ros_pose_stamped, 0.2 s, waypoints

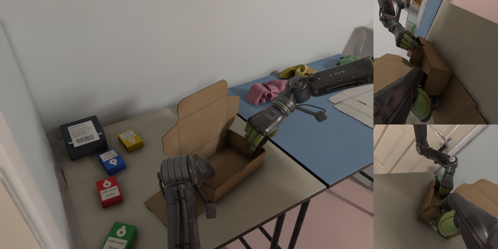R 523 -16 38, 12 35 -93, -16 93 33, 0, tips 16 38 122, 17 57 123, 7 47 63, -10 43 57, -22 42 51. L 533 200 6, 45 8 -89, -14 99 1, 0, tips 10 -33 109, 20 -46 105, 6 -46 63, -10 -44 55, -22 -42 51. Base. Camera 70 495 616, 69 -42 -59, -54 -84 -3
right_pose: {position: {x: 0.5226, y: -0.0159, z: 0.0381}, orientation: {x: -0.068, y: 0.980, z: 0.172, w: 0.074}}
right_gripper: {position: 0.0000}
right_thumb: {thumb_x: 0.0159, thumb_y: 0.0382, thumb_z: 0.1216}
right_index: {index_x: 0.0169, index_y: 0.0565, index_z: 0.1233}
right_middle: {middle_x: 0.0067, middle_y: 0.0469, middle_z: 0.0630}
right_ring: {ring_x: -0.0102, ring_y: 0.0429, ring_z: 0.0567}
right_little: {little_x: -0.0219, little_y: 0.0420, little_z: 0.0510}
left_pose: {position: {x: 0.5332, y: 0.1998, z: 0.0057}, orientation: {x: -0.068, y: 0.970, z: 0.024, w: 0.234}}
left_gripper: {position: 0.0000}
left_thumb: {thumb_x: 0.0103, thumb_y: -0.0327, thumb_z: 0.1089}
left_index: {index_x: 0.0202, index_y: -0.0458, index_z: 0.1053}
left_middle: {middle_x: 0.0065, middle_y: -0.0461, middle_z: 0.0632}
left_ring: {ring_x: -0.0101, ring_y: -0.0435, ring_z: 0.0549}
left_little: {little_x: -0.0220, little_y: -0.0416, little_z: 0.0505}
base: {forward: 0.0000, left: 0.0000, turn_left: 0.000}

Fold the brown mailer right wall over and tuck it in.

right_pose: {position: {x: 0.5231, y: -0.0140, z: 0.0321}, orientation: {x: -0.040, y: 0.989, z: 0.120, w: 0.075}}
right_gripper: {position: 0.0001}
right_thumb: {thumb_x: 0.0182, thumb_y: 0.0599, thumb_z: 0.1121}
right_index: {index_x: 0.0203, index_y: 0.0358, index_z: 0.1129}
right_middle: {middle_x: 0.0069, middle_y: 0.0449, middle_z: 0.0633}
right_ring: {ring_x: -0.0103, ring_y: 0.0430, ring_z: 0.0560}
right_little: {little_x: -0.0215, little_y: 0.0420, little_z: 0.0510}
left_pose: {position: {x: 0.5327, y: 0.1986, z: 0.0008}, orientation: {x: -0.066, y: 0.971, z: 0.021, w: 0.228}}
left_thumb: {thumb_x: 0.0182, thumb_y: -0.0552, thumb_z: 0.0940}
left_index: {index_x: 0.0232, index_y: -0.0343, index_z: 0.0961}
left_middle: {middle_x: 0.0064, middle_y: -0.0450, middle_z: 0.0629}
left_ring: {ring_x: -0.0102, ring_y: -0.0433, ring_z: 0.0553}
left_little: {little_x: -0.0213, little_y: -0.0408, little_z: 0.0511}
base: {forward: 0.0000, left: -0.0001, turn_left: 0.000}
